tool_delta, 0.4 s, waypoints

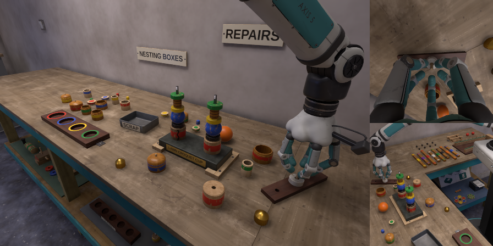R 284 326 398, 0 100 0, -84 0 54, 29, tips 0 -24 146, 22 -6 147, 13 18 146, -12 18 147, -23 -6 147. Base. Camera 387, 0 45 89, 100 1 0

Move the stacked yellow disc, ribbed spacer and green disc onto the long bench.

R501526395500500554535t500483500i517494500m511516500r488516500l483494500 B499500500
